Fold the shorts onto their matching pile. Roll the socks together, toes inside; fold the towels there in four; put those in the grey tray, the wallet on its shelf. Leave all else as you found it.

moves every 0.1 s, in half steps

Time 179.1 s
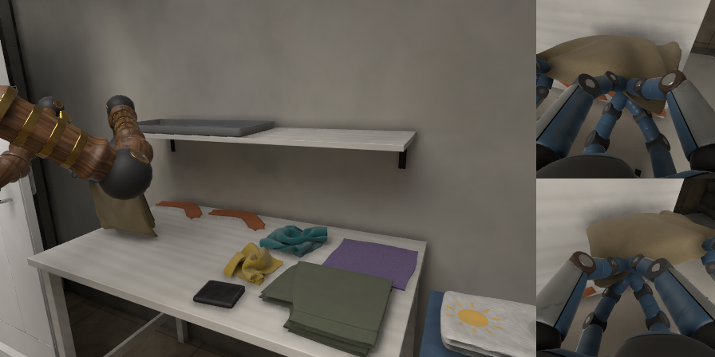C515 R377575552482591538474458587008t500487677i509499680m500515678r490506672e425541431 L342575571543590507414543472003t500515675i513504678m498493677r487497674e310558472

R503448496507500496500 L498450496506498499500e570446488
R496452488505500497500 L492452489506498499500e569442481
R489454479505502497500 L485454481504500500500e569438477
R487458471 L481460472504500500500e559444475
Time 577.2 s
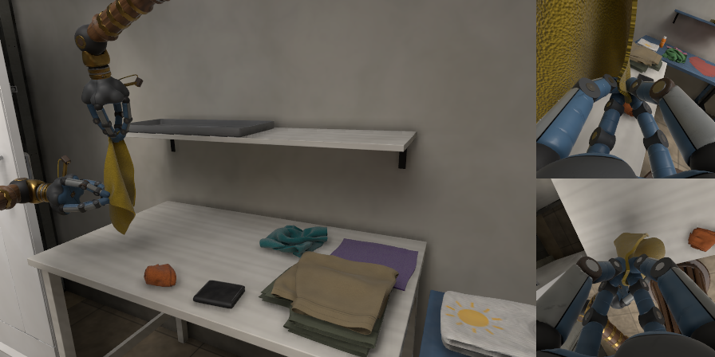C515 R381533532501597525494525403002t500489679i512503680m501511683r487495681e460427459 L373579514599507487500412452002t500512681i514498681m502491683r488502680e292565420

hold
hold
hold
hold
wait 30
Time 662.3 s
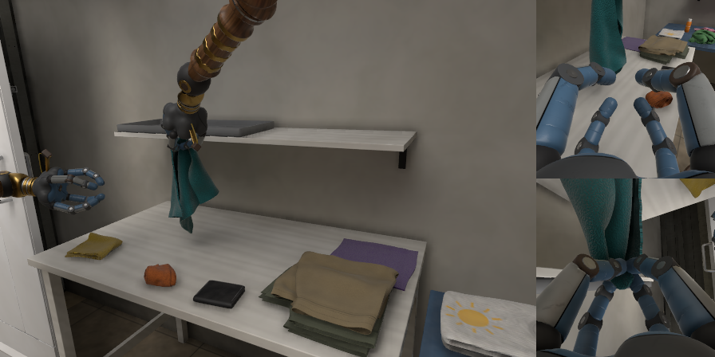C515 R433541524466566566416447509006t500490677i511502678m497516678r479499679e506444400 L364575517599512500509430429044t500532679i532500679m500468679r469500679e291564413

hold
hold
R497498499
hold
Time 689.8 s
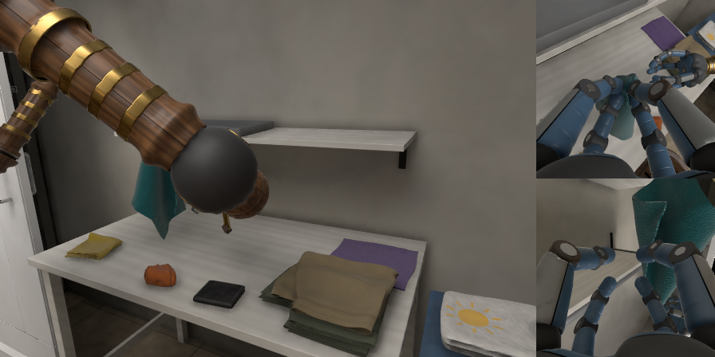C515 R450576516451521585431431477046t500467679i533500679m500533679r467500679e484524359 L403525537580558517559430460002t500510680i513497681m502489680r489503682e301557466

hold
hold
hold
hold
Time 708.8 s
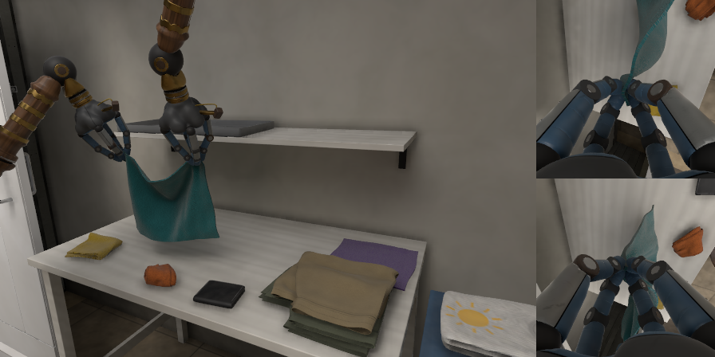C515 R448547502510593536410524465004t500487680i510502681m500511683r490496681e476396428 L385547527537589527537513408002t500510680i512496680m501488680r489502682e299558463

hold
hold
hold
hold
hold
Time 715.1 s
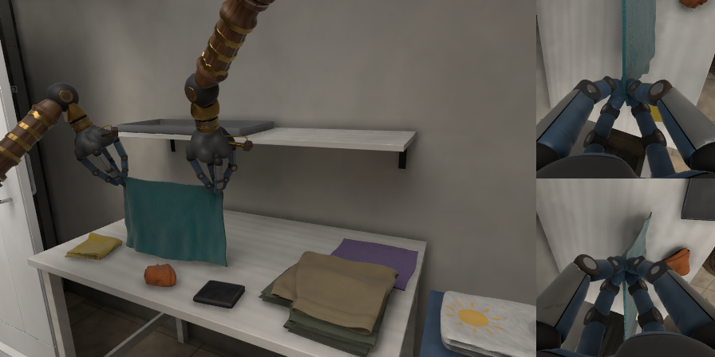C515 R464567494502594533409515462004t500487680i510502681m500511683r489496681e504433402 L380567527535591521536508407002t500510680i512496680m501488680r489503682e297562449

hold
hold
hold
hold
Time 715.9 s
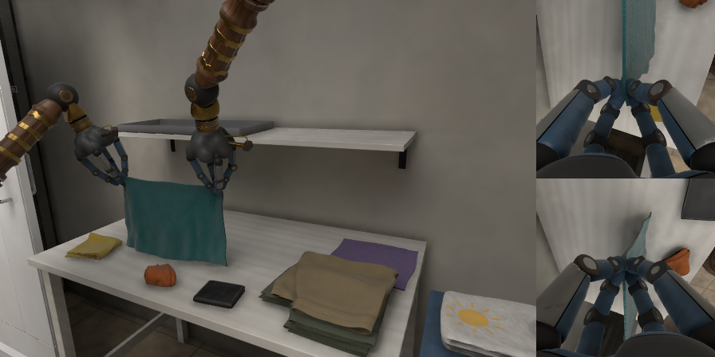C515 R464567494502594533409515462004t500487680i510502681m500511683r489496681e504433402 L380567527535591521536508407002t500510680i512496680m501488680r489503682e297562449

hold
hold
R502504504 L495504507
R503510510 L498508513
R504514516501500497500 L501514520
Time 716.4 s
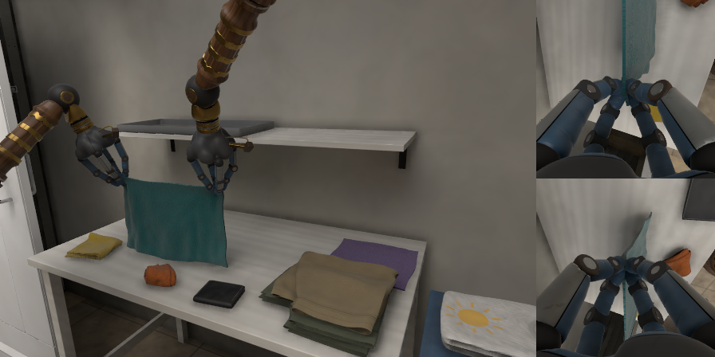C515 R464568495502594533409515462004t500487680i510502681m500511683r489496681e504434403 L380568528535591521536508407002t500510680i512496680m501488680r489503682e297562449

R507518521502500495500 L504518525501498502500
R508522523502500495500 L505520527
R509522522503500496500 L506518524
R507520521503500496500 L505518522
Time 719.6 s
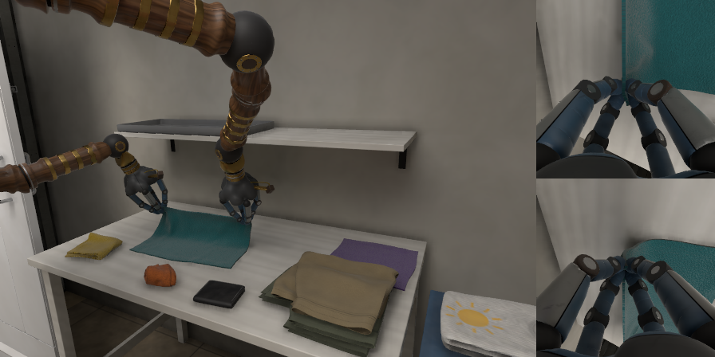C515 R480608535510591540410525464004t500487680i510502681m499511683r489496681e491479426 L396608569534589530538516409002t500510680i512496680m501488680r489502682e300554472

R506508506 L498508508
L497502504502500499500
L496498502
hold
hold
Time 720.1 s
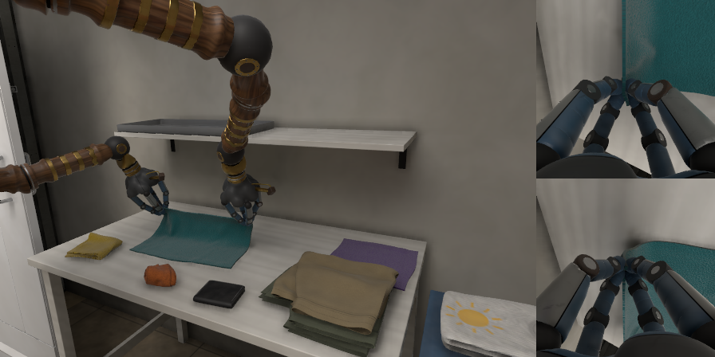C515 R480609537510591540410526464004t500487680i510502681m499511683r489496681e490480427 L397609570534589530538516409002t500510680i512496680m501488680r489502682e301554472

R499496494503500496500 L494496497504500498500
R496494488504502495500 L491492491
R491492480507502496500 L489490483505500497500
R491490475507500496500 L488490477507500496500
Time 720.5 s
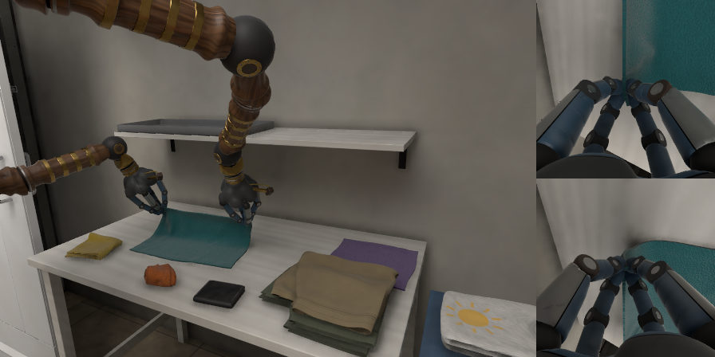C515 R479608535512590543410528466004t500487680i510502681m499511683r489496681e492481424 L396608568535588532538518409002t500510680i512496680m501488680r489502682e300556469

R490490473508500494500e512508476 L489490474510498497500
R490492473508502494500e511512474 L488490477510498497500
R490494473509502495500e510522468 L488494477509500495500
R490496473509502495500e509524466 L488496477509500495500
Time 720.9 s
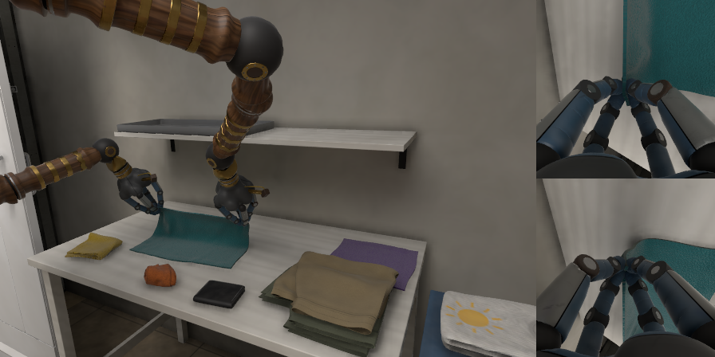C515 R477607530515587547411533467004t500487680i510502681m499511683r489496681e495483416 L394606564537585538539522411002t500510680i512496680m501488680r489502682e298560458

R489498474509502495500 L487500475508500498500
R489500474508500494500 L489500474508500498500
R490504473506500494500 L490504476508498498500
R490506473507502496500 L488506477508498498500
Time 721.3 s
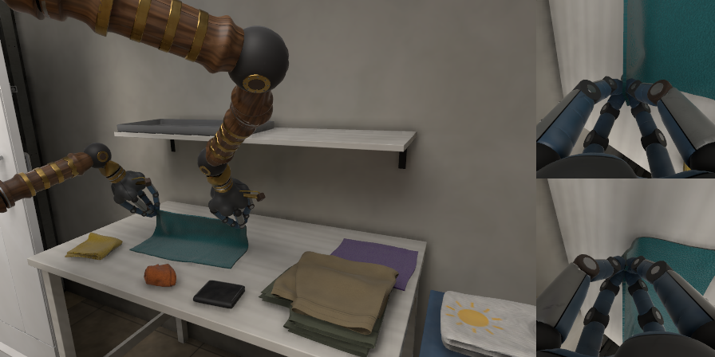C515 R475607524518583553412538470004t500487680i510502681m499511683r489496681e497489408 L392607558539581543540527412002t500510680i512496680m501488680r489502682e298563448

R491508475507502496500 L487508480508500498500
R490510476507500496500 L489510479506500499500
R491510478506500494500 L489510479506498499500
R491512478506502494500 L490510481508498498500
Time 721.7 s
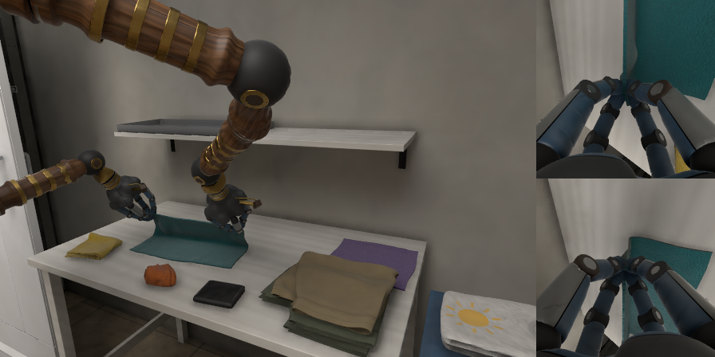C515 R473609519520580556413541472004t500487680i510502681m499511683r489496681e497495401 L390609554540579547541531414002t500510680i512496680m501488680r489502682e298564439

R491512478507502496500 L488514482508500498500
R492512477507502496500 L490514481505500497500
R491512478507502496500 L490512481505498497500
R491514478504500495500 L488514482506498499500
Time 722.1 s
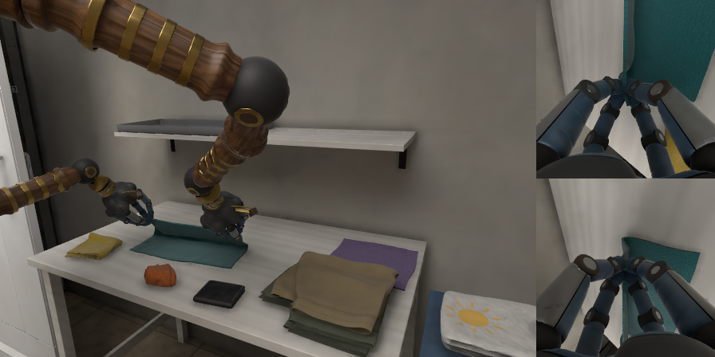C515 R472611515522577560414544475004t500487680i510502681m499511683r489496681e496502394 L389611550541576551541534416002t500510680i512496680m501488680r489502682e298565430

R491516478504500495500 L490516481506500499500
R491516480507502496500 L491514482506500499500
R491516480507502496500 L489516483506498499500
R491518480504502495500 L489516483505498497500
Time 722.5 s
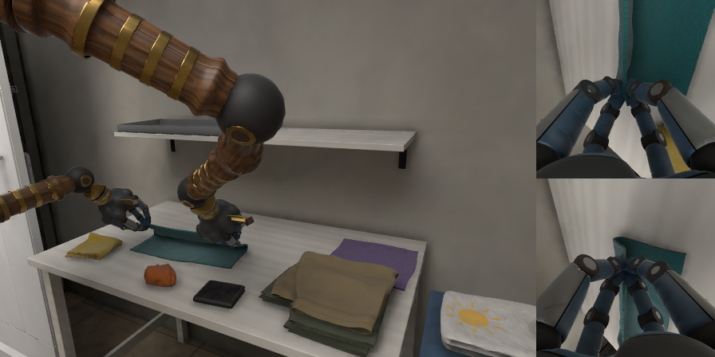C515 R470615511524574563415547477004t500487680i510502681m499511683r489496681e494508388 L387615546541574554542538417002t500510680i512496680m501488680r489502682e298565422

R494518480504502495500 L492518484505500497500e508496468
R492518481505502497500 L492518484506500499500e509496470
R493518483 L491518487506498499500
R493518483504500498500 L490520485
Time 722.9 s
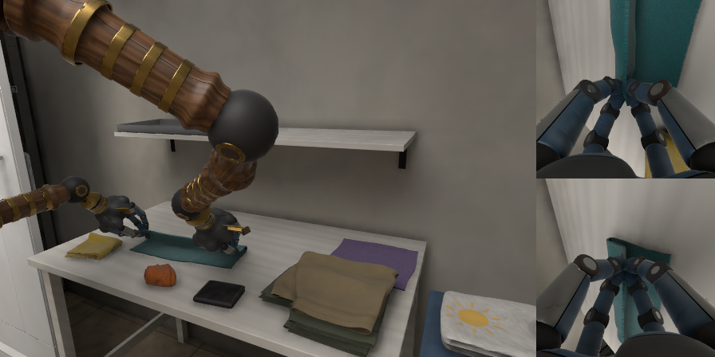C515 R468619507526572565416549479004t500487680i510502681m499511683r489496681e491514383 L386619543541571557543540419002t500510680i512496680m501488680r489502682e300564414

R493518483 L491520487502500499500
R493520483 L493520488
R495518487 L494518489
R497516490 L494514492502500499500
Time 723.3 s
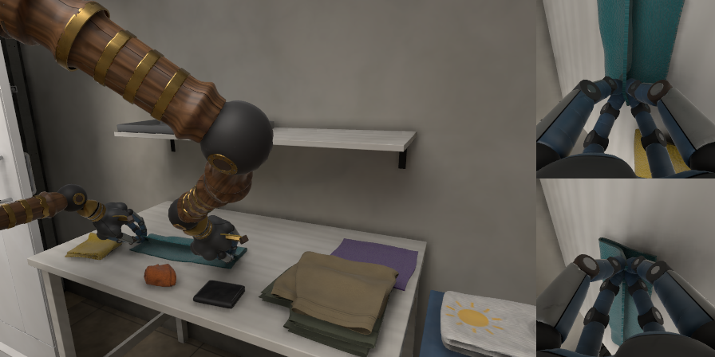C515 R467624504526571566416550479004t500487680i510502681m499511683r489496681e489518380 L385624540542570558543541420002t500510680i512496680m501488680r489502682e300564411

R497512490502500499500 L494512492
R498508492 L494508494
L496504497
hold
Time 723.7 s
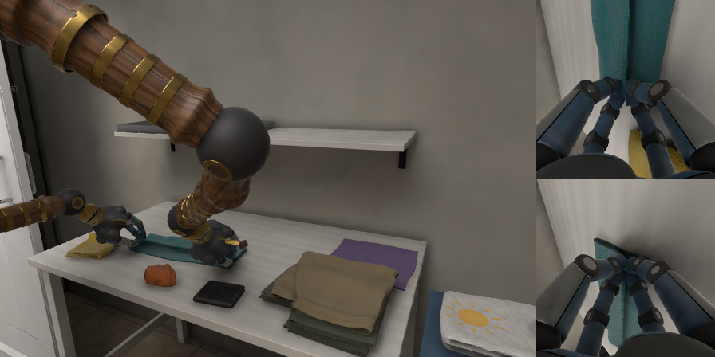C515 R466626502526570566416550480004t500487680i510502681m499511683r489496681e488519379 L384626539542569559543542420002t500510680i512497680m501488680r489502682e300563410

R500498500499502498500
hold
R499498498
hold
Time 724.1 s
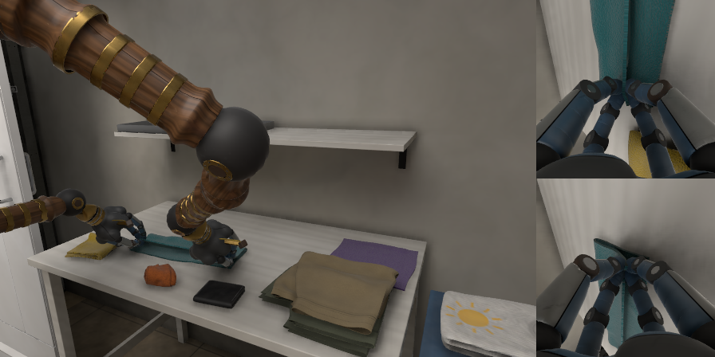C515 R466626503527570566416551480004t500487680i510502681m499511683r489496681e488519379 L384626539542569559543542420002t500510680i512496680m501488680r489502682e300563410

R500498496 L495498496
R499498494 L494498494
R498498492 L495498491
R498496492 L495498491
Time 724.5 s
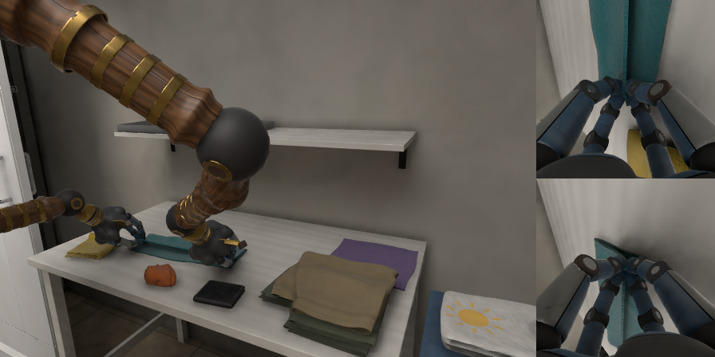C515 R466626502527570566416551480004t500487680i510502681m499511683r489496681e488519378 L384626538542569559543542420002t500510680i512497680m501488680r489502682e300563409

R497496490500500500500 L494496489
R495496491 L494496489
R496496493 L494498489
R499498494 L494498492
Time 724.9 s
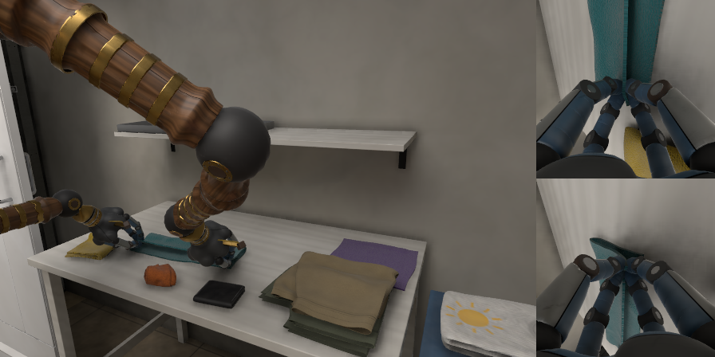C515 R465626500526570566416550480004t500487680i510502681m499511683r489496681e488519377 L383626536542569559543542420002t500510680i512496680m501488680r489502682e300563406

R499498494 L494498494
L495498496
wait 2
Rr527504482 Lr529498481
Rt500510493i482498488m501479487r518504487 Lt500489492i483504488m499517488r520498486
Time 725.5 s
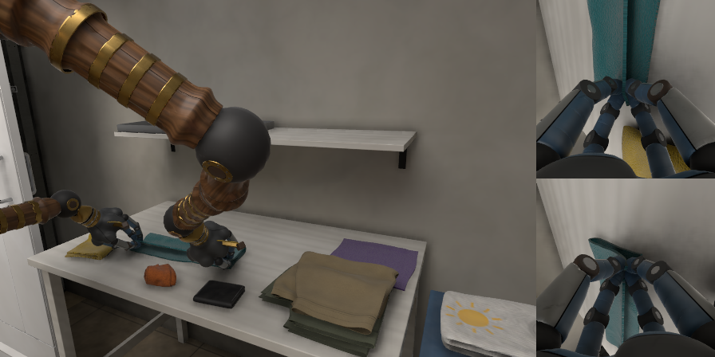C515 R465626499526571566416550480004t500487680i510502681m499511683r489496681e488519376 L383626535542569559543542420002t500510680i512496680m501488680r489502682e300563405

Rt500498497i500498495m501503497r500504494 Lt500503496i499504495m499500495r501498494
Rt500489499i513498497m501512495r487504498 Lt500515501i511503498m499489498r485498499
Rt500488500i515498498m501515496r486504498 Lt500515500i513503500m499486500r486497498
Rt500489501i516498500m500514496r486503500 Lt500513500i513502501m499486501r486497499
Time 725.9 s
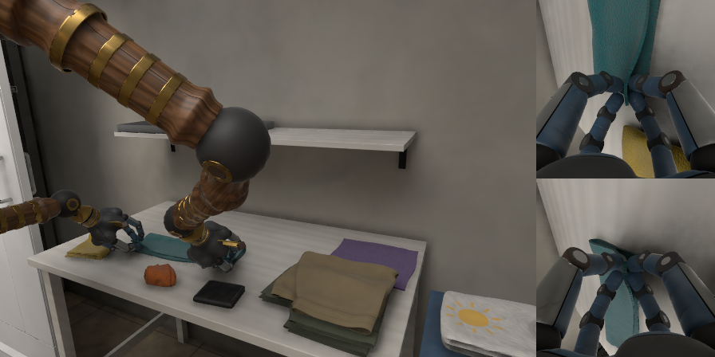C515 R466626499526570566416550480016t500480678i515501677m500516679r483499678e488519376 L383626535542569559543542420017t500519679i517499677m500483677r482501679e300563405

Rt500497501i507499501m500507500r494501501 Lt500503499i506501501m500494501r495499499
Ri502500501m500502501 Lm500499501
Ri499500501m500499501r501500501 Lt500498499i498500499m500502499
Rt500501500 Lt500493497i489500495m500510495r510500496
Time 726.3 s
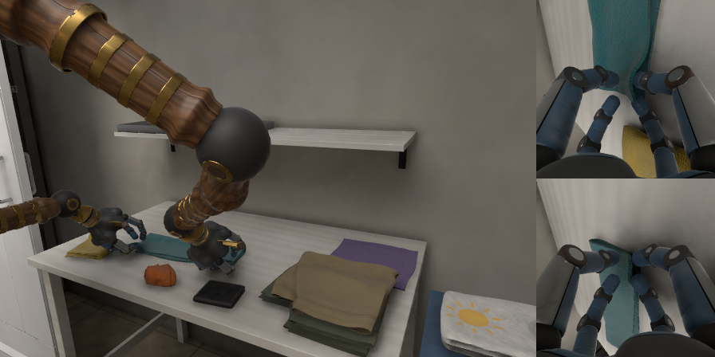C515 R466626499526570566416550480032t500475679i526500679m500526679r474500679e488519376 L383626535542569559543542420032t500526679i526500679m500474679r474500678e300563405

Rm500499500 Lt500488494i482500491m500518491r517500492
Lt500487493i481500490m500518490r519500490
Lt500492496i489500494m500511494r511500494
Lt500498500i497500499m498504499r504498498
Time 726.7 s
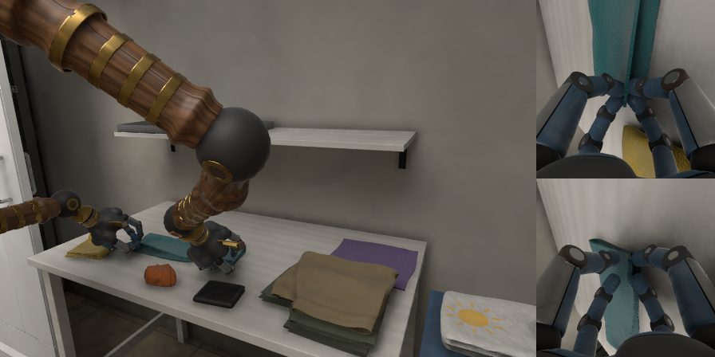C515 R465626499526570566416550480030t500475679i525500679m500525679r475500679e488519376 L383626535542569559543542420008t500515673i512499672m502487672r487502672e300563405

Lt500501501i500501501m498500501r500498501
Lt500502502i502501502m498498502r498498502
Lt500503502i503501502m498497502r497498502
Lt500503502i504501503m499496503r496498503
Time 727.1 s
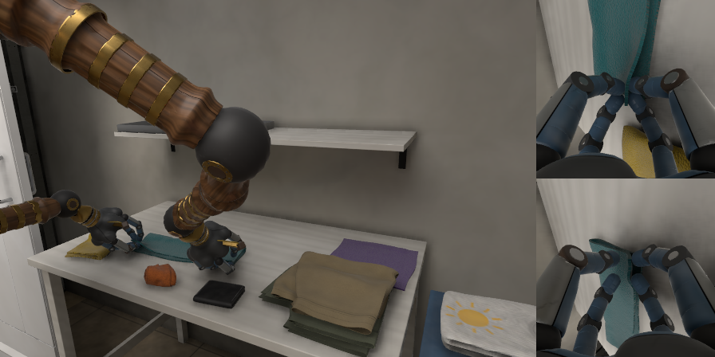C515 R465626499526570566416550480030t500475679i525500679m500525679r475500679e488519376 L383626535542569559543542420013t500518676i514500674m501485675r484501675e300563405

Li504500502m499496502r496499502e487502514
Li504500502m500497502
Lt500501501i503500502m500497501r498500501e485504515
Lm500498501r498500501
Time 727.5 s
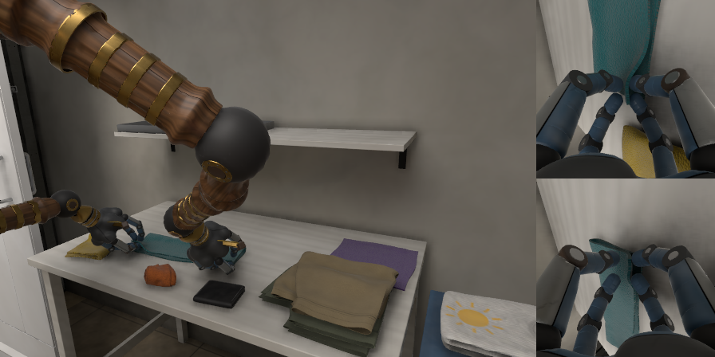C515 R465626499526570566416550480030t500475679i525500679m500525679r475500679e488519376 L383626535542569559543542420020t500520677i519500677m500481677r481500677e297563407

Lt500501501i502500501m500498501r498500501e485504515
hold
Le487502514
R495496496 L495496498t500503500i504500501m500496501r497500501
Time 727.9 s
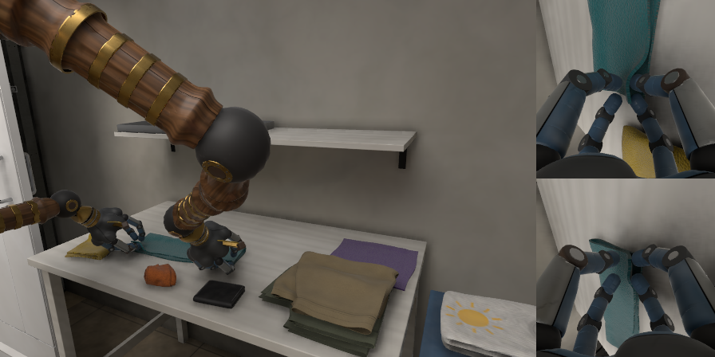C515 R465626499526570566416550480030t500475679i525500679m500525679r475500679e488519376 L383626535542569559543542420022t500521678i520500678m500479678r479500678e294563408

R494492492 L494492494t500504500i504500501r496500501e489500506
R493486488 L492488489e487500498
R491482482 L487484484
R489480479 L484480483i501500500
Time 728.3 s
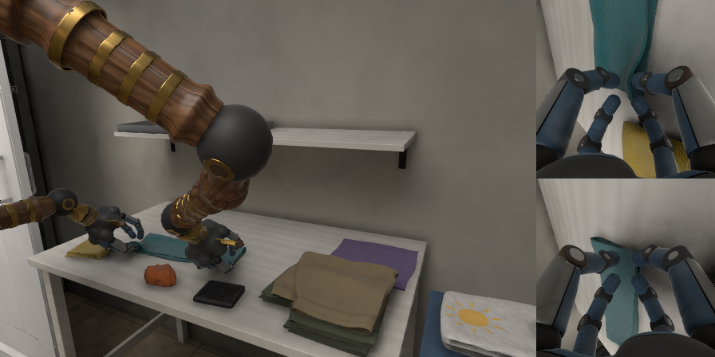C515 R464624497527570566416550480030t500475679i525500679m500525679r475500679e489518374 L381624533542569559543542420030t500525678i524500679m500476679r475500679e292563407

R490476481 L486478482
R492474481 L486476482
R492476484 L487476484
R492476484 L488476486
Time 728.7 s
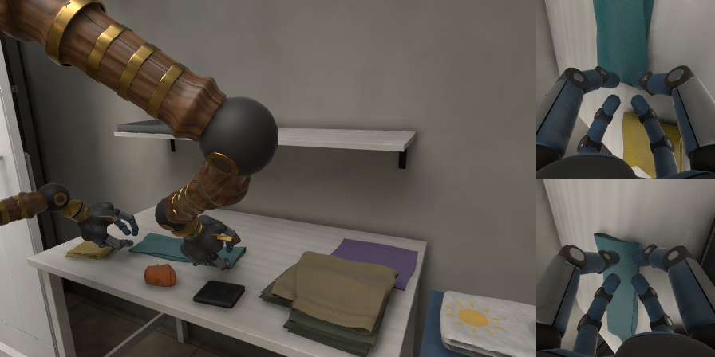C515 R463619493526570566416550480030t500475679i525500679m500525679r475500679e491515371 L379619529542569559543542420030t500525678i525500679m500476679r475500679e291562402

R492474484 L489474488
R492472484 L488474486
R493472486 L488474486e486498494
R493472488 L489474488e480500501
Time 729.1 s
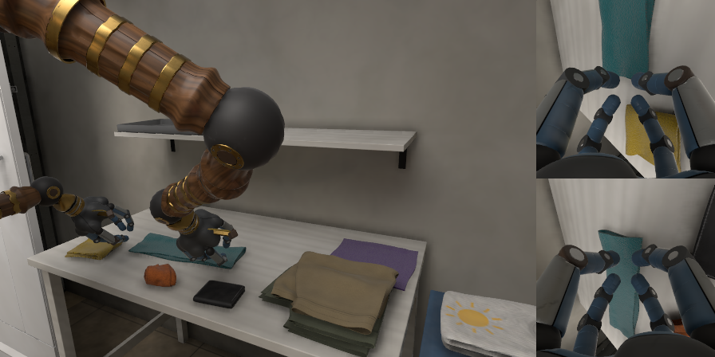C515 R462613489527570566416550480030t500475679i525500679m500525679r475500679e493512368 L377613526542569559543542420030t500525678i525500679m500476679r475500679e289561398

R492472489 L490474490
R492472489 L490472490
R493472488 L490472490
R494470489 L493472490
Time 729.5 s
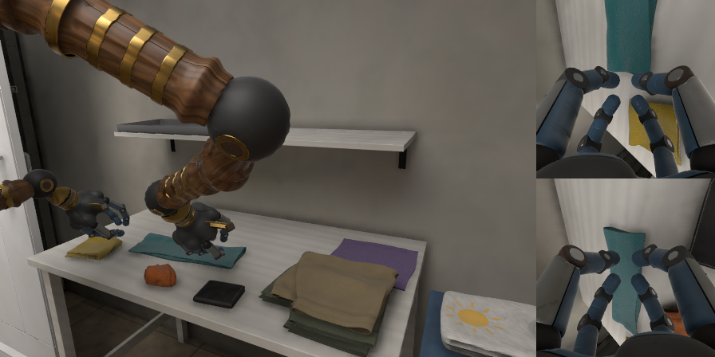C515 R460607487526570566416550480030t500475679i525500679m500525679r475500679e495509365 L375607524542569559543542420030t500525678i525500679m500476679r475500679e286561396

R495470491 L494472492
R494472492 L492472493
R494474492 L493474495
R495478496 L495478496
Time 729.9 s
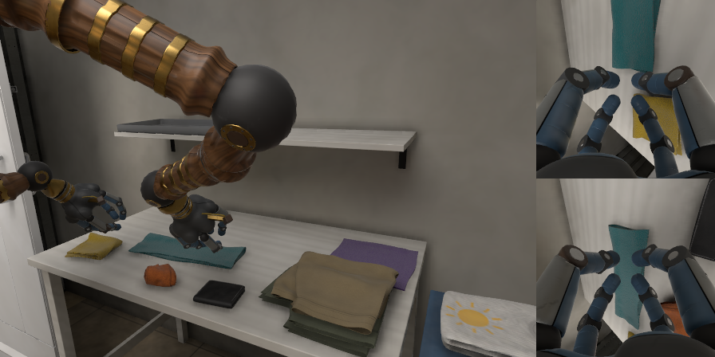C515 R460601485526570566416550480030t500475679i525500679m500525679r475500679e497505364 L374601522542569559543542420030t500525678i525500679m500476679r475500679e286560395

R496484497 L495486496
R496490497 L496490497
hold
hold
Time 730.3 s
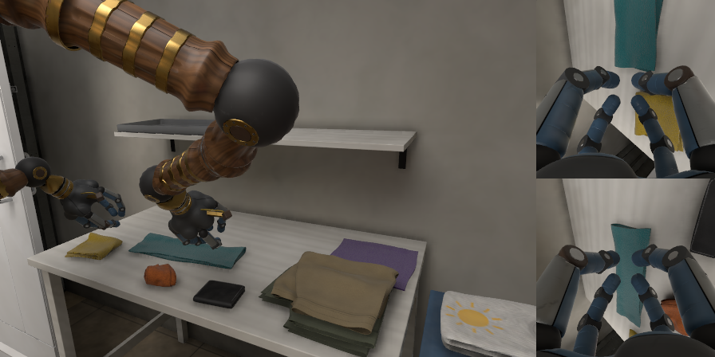C515 R459599484526570566416550480030t500475679i525500679m500525679r475500679e498504364 L374599522542569559543542420030t500525678i525500679m500476679r475500679e286560394

hold
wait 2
B501495500
B504485500
B508474501
